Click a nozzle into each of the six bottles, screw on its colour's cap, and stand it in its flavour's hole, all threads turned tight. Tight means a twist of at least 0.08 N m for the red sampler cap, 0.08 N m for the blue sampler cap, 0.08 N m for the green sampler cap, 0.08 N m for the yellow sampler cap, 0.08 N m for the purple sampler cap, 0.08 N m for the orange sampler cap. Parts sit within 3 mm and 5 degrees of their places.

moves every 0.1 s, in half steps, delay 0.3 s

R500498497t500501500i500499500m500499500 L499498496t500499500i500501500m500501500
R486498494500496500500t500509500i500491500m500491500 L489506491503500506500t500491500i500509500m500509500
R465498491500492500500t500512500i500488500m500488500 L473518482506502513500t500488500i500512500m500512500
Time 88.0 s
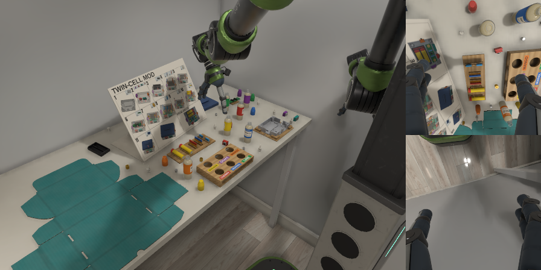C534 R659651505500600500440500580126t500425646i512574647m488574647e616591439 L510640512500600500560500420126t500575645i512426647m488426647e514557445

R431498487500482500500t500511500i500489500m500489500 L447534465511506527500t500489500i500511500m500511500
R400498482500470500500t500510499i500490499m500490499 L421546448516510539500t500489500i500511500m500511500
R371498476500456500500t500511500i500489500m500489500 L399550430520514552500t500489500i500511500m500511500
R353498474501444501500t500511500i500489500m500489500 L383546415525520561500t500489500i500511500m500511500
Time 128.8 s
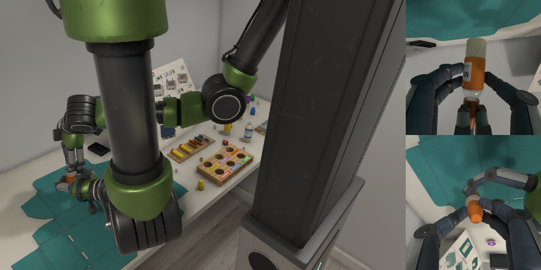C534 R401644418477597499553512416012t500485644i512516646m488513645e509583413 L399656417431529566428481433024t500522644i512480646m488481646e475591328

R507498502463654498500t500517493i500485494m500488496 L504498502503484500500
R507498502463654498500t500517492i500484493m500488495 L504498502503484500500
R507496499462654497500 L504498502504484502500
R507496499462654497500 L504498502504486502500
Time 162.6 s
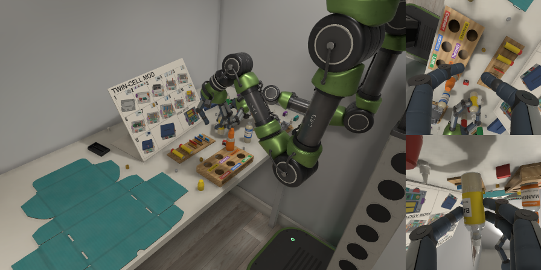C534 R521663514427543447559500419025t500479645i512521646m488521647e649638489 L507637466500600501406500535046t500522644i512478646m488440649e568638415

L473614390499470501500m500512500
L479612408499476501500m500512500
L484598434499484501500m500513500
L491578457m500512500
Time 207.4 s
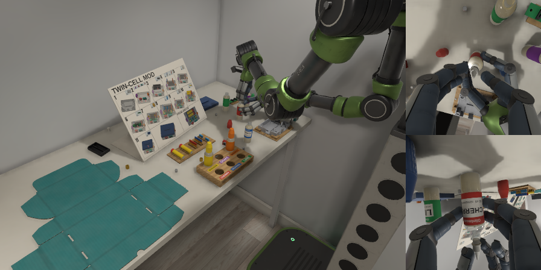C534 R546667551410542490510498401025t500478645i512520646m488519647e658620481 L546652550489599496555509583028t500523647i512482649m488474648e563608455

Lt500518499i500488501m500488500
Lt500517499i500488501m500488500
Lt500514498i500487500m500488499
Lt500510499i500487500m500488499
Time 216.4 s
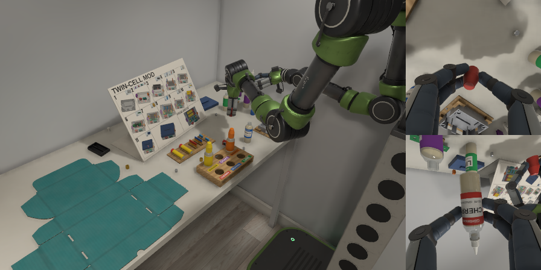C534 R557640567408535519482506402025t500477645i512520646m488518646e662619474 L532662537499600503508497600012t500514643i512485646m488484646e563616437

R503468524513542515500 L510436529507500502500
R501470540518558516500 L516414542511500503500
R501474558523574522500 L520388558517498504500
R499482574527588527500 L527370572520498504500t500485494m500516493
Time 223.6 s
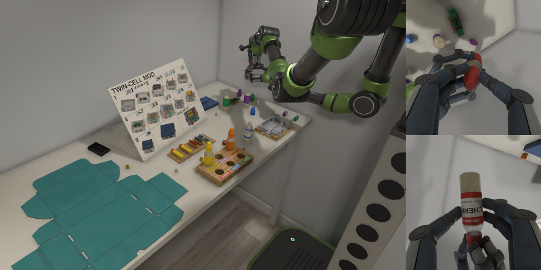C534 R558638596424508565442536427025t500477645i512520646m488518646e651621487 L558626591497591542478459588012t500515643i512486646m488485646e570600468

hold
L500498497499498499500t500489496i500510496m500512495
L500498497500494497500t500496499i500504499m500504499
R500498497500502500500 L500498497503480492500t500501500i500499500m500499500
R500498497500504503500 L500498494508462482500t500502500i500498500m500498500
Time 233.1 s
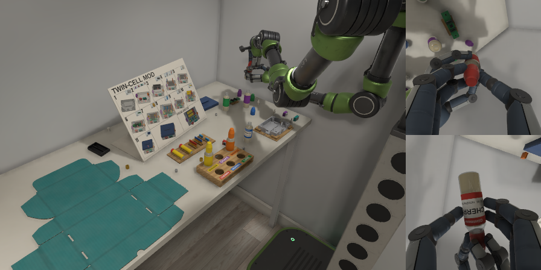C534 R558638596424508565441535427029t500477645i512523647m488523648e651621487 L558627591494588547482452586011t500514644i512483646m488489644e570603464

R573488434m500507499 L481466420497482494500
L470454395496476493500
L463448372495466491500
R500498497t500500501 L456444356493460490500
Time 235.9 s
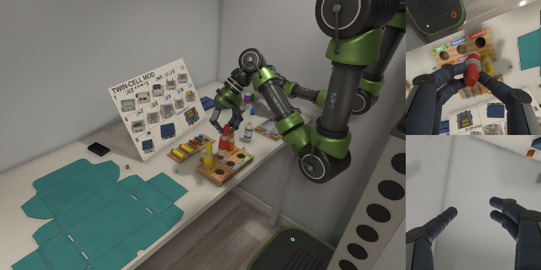C534 R553637601424509564442536427050t500466646i512533647m488534647e645621493 L517636454499600501408499461010t500513644i512482646m488489645e581620399

hold
hold
L501500499
hold
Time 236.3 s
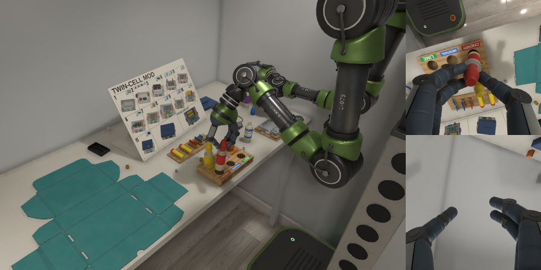C534 R553637601424509564442536427050t500466646i512533647m488534647e645621493 L515644447500600500411500455010t500513644i512482646m488489645e585619395

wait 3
R503500500
hold
Li500522490m500506498
hold
R501498499
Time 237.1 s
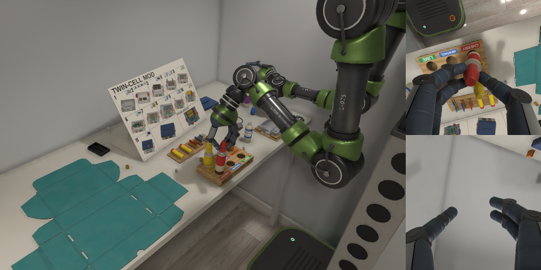C534 R553637601424509564442536427050t500466646i512533647m488534647e645621493 L515644447500600500411500455010t500513644i512482646m488489645e586619395

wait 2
L497502506497500494500
L492504510498500489500
L492504510498500489500
hold
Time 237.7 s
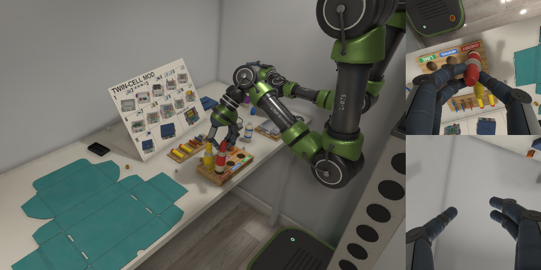C534 R553637601424509564442536427050t500466646i512533647m488534647e645621493 L515644447500600500411500455011t500514644i512482646m488489645e586619395

hold
L501498499
hold
hold
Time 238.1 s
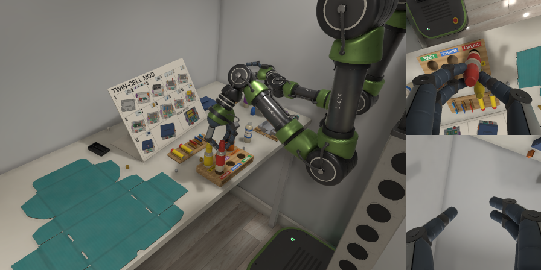C534 R553637601424509564442536427050t500466646i512533647m488534647e645621493 L514645448505600499411504455011t500514644i512482646m488489645e583620399

hold
hold
L501500499499500499500
L501504499
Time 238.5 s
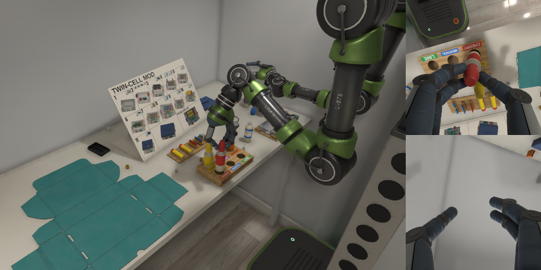C534 R553637601424509564442536427050t500466646i512533647m488534647e645621493 L514645448506600499411504455011t500514644i512482646m488489645e583620399

L501510499
L501514499
L501516499
L501518499
L501518499t500485493i500523489m500505498
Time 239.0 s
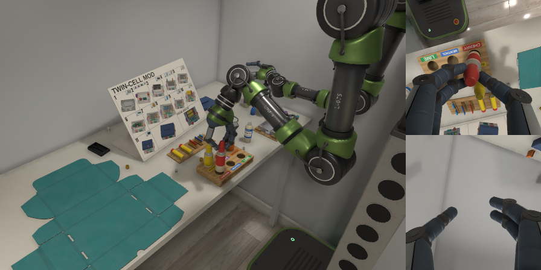C534 R553637601424509564442536427050t500466646i512533647m488534647e645621493 L514646448506600498411505455011t500514644i512482646m488489645e583620399

L500520497
L500524497
L501524499
L501524499
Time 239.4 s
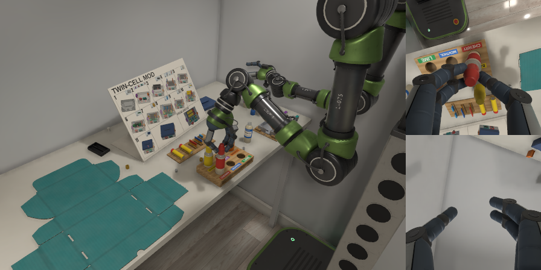C534 R553637601424509564442536427050t500466646i512533647m488534647e645621493 L514649448506600498411505455011t500514644i512483646m488489645e583620398

L501518499
L501512499
hold
hold
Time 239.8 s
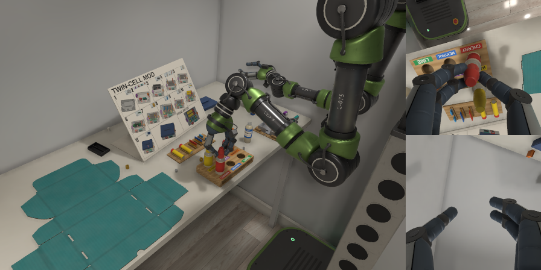C534 R553637601424509564442536427050t500466646i512533647m488534647e645621493 L514653448506600498411505455011t500514644i512483646m488489645e584620397

hold
R519498483495502494500t500505500i500496500m500496500 L501500499500502500500t500488495i500517492m500504499
R536496465487502485500t500512500i500488500m500488500 Lt500496499i500506498m500501500
R554494446476502473500i500489500m500488500 L501500499500504500500t500501500i500499500m500499500
R563492435466502463500t500506498i500495499m500495499 Lt500502500i500498500m500498500
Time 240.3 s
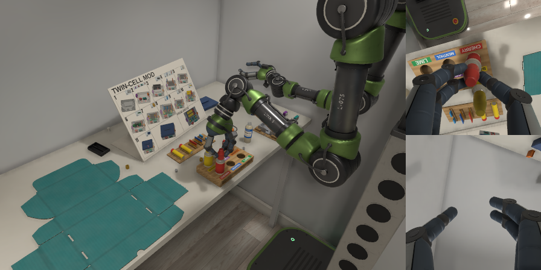C534 R553637601424509564442536427050t500466646i512533647m488534647e645621493 L514654448506600498411505455011t500514644i512483646m488489645e585620397

R570490429458502454500t500503500i500497500m500496500 L501498499t500503500i500497500m500497500
R572492424453502448500t500507498i500494499m500495499 L501490499t500504500i500497500m500495500
R572494419448502442500t500501500i500498500m500498500 L500482500500498500500t500507500i500494500m500489500
R574508415440500436500t500499500 L500468500500496500500t500507501i500496501m500490501
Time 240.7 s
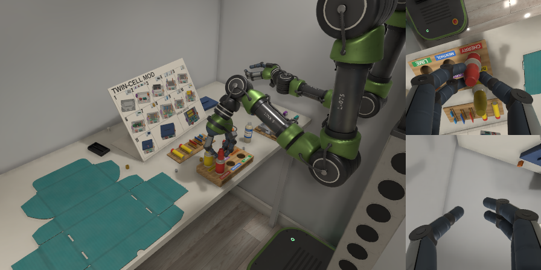C534 R560637596427523564444534424029t500477646i512523647m488523647e652621486 L514654448506600498410505457014t500516644i512480646m488488645e585620397

R578530408429500424500t500497501 L501452499i500499500m500493501
R578558408419500417500 L501438501501498501500
R571588417415502412500 L504432510i500501500
R560608429419502417500 L507432532506502503500t500501500
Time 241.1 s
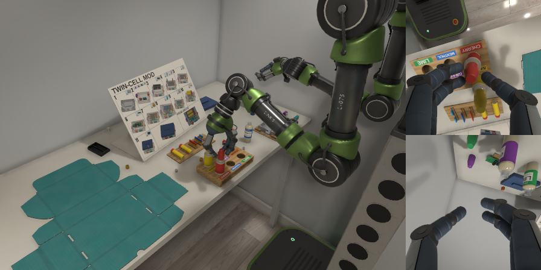C534 R572637584440558556451529418024t500480645i512520646m488521646e659620480 L514652448506600498410505456027t500522645i512476646m488479646e584620398

R548616446431502427500 L511430563511504503500
R538608458446502443500 L515430594519506507500
R526592472466502463500 L520428617526506508500
R516566482481502479500 L523434633533508510500
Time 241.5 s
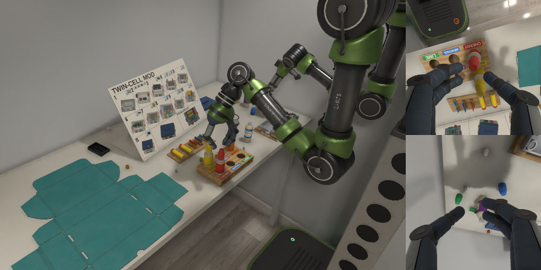C534 R583649571474593524459512410026t500478645i512521646m488521646e652621486 L515642449505600499411504455031t500524645i512476646m488477646e581620400

R510540491 L527442643542510513500
L528454650547512514500
L529468654552512515500
L526480657552514515500
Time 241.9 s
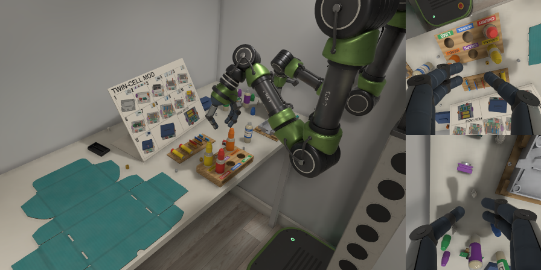C534 R589664565499600502460501408026t500478645i512521646m488521646e646621491 L517632466501599510409505459031t500525645i512476646m488477646e574621407

L527492659552514515500
L526498660552514515500
L526502660552512515500
L527508659553512517500
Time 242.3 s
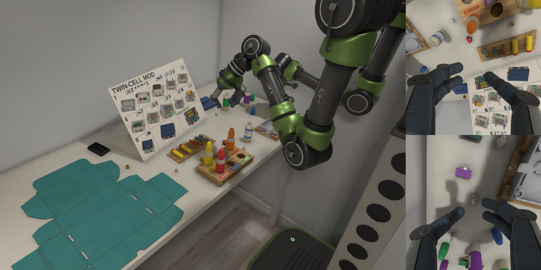C534 R589667565500600500460500409026t500478645i512521646m488521646e646621492 L520626490495594534406507466031t500525645i512476646m488477646e571621413

L527516659552512515500
L528530656553514517500
L525546653553514517500
L524564646550514517500
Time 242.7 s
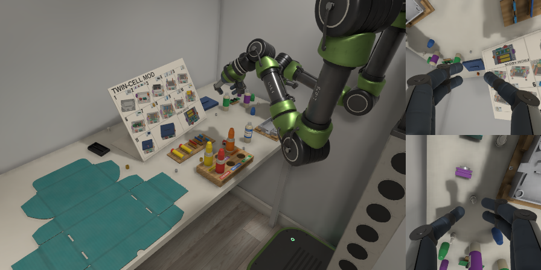C534 R589667565500600500460500409026t500478645i512521646m488521646e646621492 L524626515490581558404507475031t500525645i512476646m488477646e571621416

L523580639546512515500
L522590629539512513500
L521592616532510509500
L518586592524508508500
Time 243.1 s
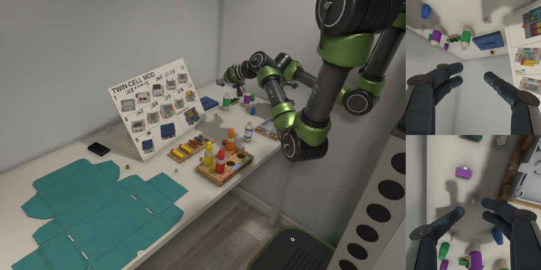C534 R589667565500600500460500409026t500478645i512521646m488521646e646621492 L527631540488562578402504482031t500525645i512476646m488477646e571620419

L514574563
L508558536508504503500
L503536516
L501518504
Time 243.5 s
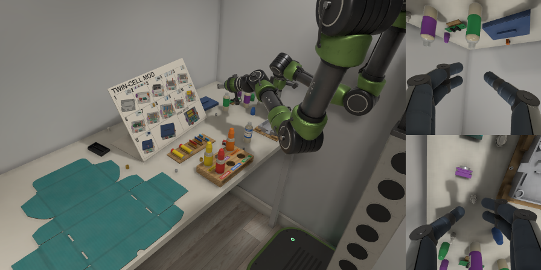C534 R589667565500600500460500409026t500478645i512521646m488521646e646621492 L530644559489546588401501488031t500525645i512476646m488477646e570619427

hold
hold
hold
hold
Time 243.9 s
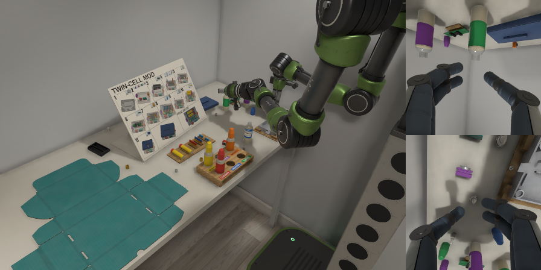C534 R589667565500600500460500409026t500478645i512521646m488521646e646621492 L531651564490543590401500489031t500525645i512476646m488477646e570618431

hold
hold
hold
L499498496
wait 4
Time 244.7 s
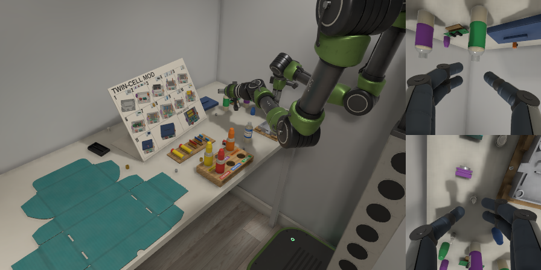C534 R589667565500600500460500409026t500478645i512521646m488521646e646621492 L531651564490543590401500489031t500525645i512476646m488477646e570618431

R497516500 L500510506t500508500i500492500m500492500
R494534500 L499524511t500509500i500491500m500490500
R494552500 L496542520501498499500m500492500
R496556498 L496556525
R499542499 L496564528
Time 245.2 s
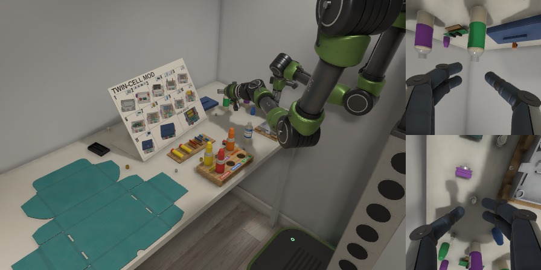C534 R589668565500600500459500409026t500478645i512521646m488521646e646621492 L531652564490543590401500489038t500529645i512473647m488473646e569618431

R500524497 L496564528
L498556521
L499544517
L500528508
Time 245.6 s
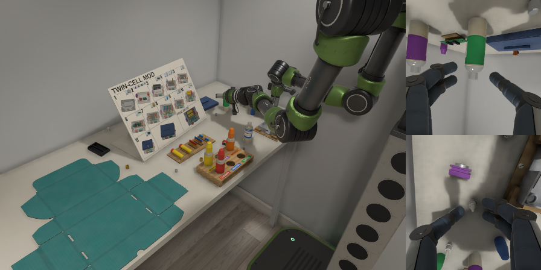C534 R588676565500600500460500409026t500478645i512521646m488521646e646621492 L530660568490542590401500489049t500534645i512467647m488467646e569617436

hold
L500504500
hold
hold
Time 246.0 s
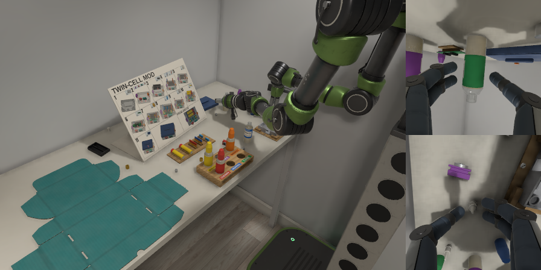C534 R588676565500600500460500409026t500478645i512521646m488521646e646621492 L530667571490542590401500488049t500534645i512467647m488467646e568615442

hold
Rt500507501i500495501m500495500
hold
Rt500508500i500495501
Rt500507499i500494500
Ri500493499
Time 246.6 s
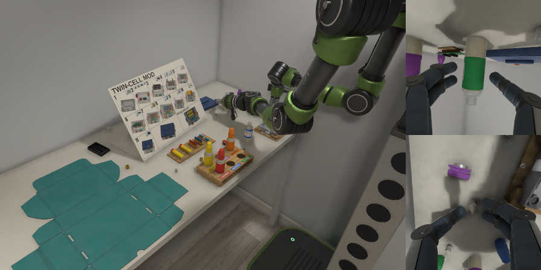C534 R588676565500600500460500409021t500481646i512519647m488519646e646621492 L530668571490542590401500489049t500534645i512467647m488467646e567614443

Ri500493499
Ri500494499
Rt500502500i500493499
Rt500503500i500493499
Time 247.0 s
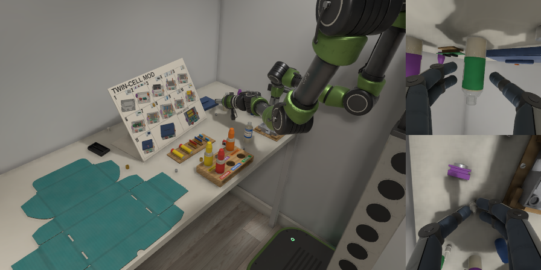C534 R588676565500600500460500409009t500488646i512512647m488516646e646621492 L530668571490542590401500489049t500534645i512467647m488467646e567614443

Rt500505499i500492498
Rt500506498i500490496
Rt500507497
Rt500508496
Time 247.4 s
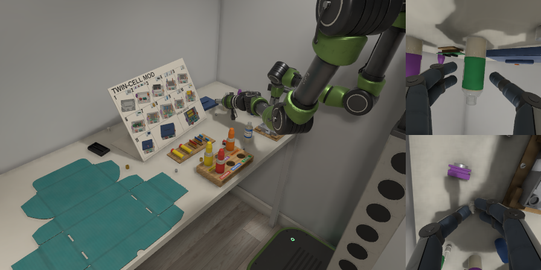C534 R588676565500600500460500409008t500488646i512510648m488516646e646621492 L530668571490542590401500489049t500534645i512467647m488467646e567614443

hold
R500496497 Lt500496500i500504500m500504500
R499476499500500503500 Lt500495500i500505500m500505500
R496456498500506506500 L500498497500502503500i500505500
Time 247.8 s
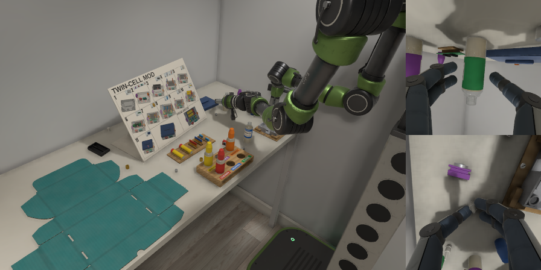C534 R588676565500600500460500409007t500489646i512510648m488516646e646621492 L530668571490542590401500489049t500534645i512467647m488467646e567614443

R492438500497524524500 Lt500495500i500505500m500505500
R484428501495546545500 L500498497500502506500t500495500i500505500m500505500
R477424502493568563500 L501498499500500503500t500495500i500505500m500505500
R472424501489582572500 L501498499500500500500t500495500i500505500m500505500
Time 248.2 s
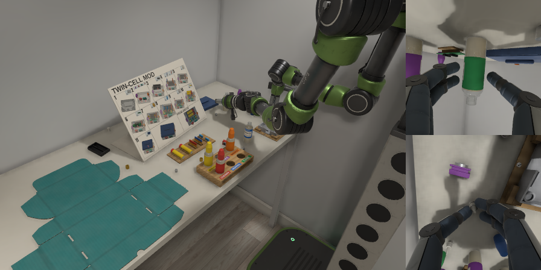C534 R588673565498600500458499409006t500490645i512510648m488516646e646621492 L530668571490542590401500489041t500529645i512472647m488472646e567614443

R466428501486590572500 L501498499500500500500t500495500i500505500m500505500
R463434501484594571500 Lt500495500i500505500m500505500
R463444501480598567500 Lt500501500i500500499m500505500
R465454500477600564500 Lt500494498i500505499m500504499
